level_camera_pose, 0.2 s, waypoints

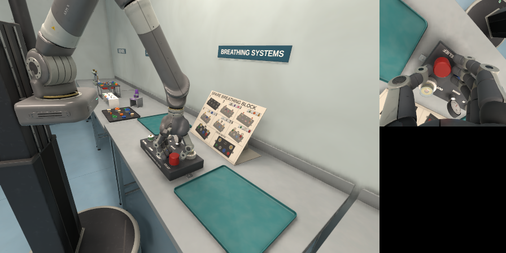R -49 393 629, -3 100 1, -94 -3 33, 44, tips 0 -35 176, 30 32 178, 0 32 178, -30 32 178. Base. Camera 487, 2 39 92, 100 -4 0
R488598407497600501406497533044t500500500i500500500m500500500r500500500 B500500500

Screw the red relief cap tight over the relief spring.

R488599407497600501406497534025t500506500i500494500m500494500r500494500
